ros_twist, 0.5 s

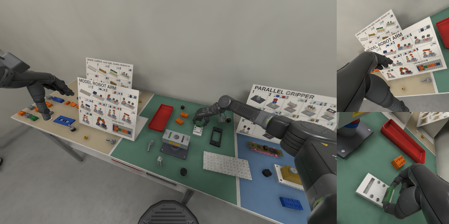R 554 -195 877, 0 0 -100, 33 94 0, 21, tips 15 22 124, 15 71 125, 7 44 69, -10 40 61, -21 40 55. L 371 360 1210, 0 0 -100, -100 0 0, 96, tips 15 12 123, 21 -106 124, 4 -106 125, -13 -107 122, -28 -104 102. Base. Head 0 45. Camera 74 1 1469, 71 0 -71, 0 -100 0

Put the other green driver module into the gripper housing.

right_twist: {linear: {x: -0.003, y: 0.003, z: 0.055}, angular: {x: 0.00, y: 0.00, z: -0.05}}
right_gripper: {position: 0.006}
right_thumb: {thumb_x: 0.000, thumb_y: 0.000, thumb_z: 0.000}
right_index: {index_x: 0.000, index_y: 0.000, index_z: 0.000}
right_middle: {middle_x: 0.000, middle_y: 0.000, middle_z: -0.008}
right_ring: {ring_x: 0.000, ring_y: 0.001, ring_z: -0.006}
right_little: {little_x: -0.001, little_y: 0.002, little_z: -0.005}
left_twist: {linear: {x: 0.001, y: 0.000, z: 0.000}, angular: {x: 0.00, y: 0.00, z: 0.00}}
left_gripper: {position: 0.096}
left_thumb: {thumb_x: 0.000, thumb_y: 0.000, thumb_z: 0.000}
left_index: {index_x: 0.000, index_y: 0.000, index_z: 0.000}
left_middle: {middle_x: 0.000, middle_y: 0.000, middle_z: 0.000}
left_ring: {ring_x: 0.000, ring_y: 0.000, ring_z: 0.000}
left_little: {little_x: 0.000, little_y: 0.000, little_z: 0.000}
cmd_vel: {linear: {x: 0.000, y: 0.000}, angular: {z: 0.000}}
head: {pan: 0.00, tilt: 0.00}
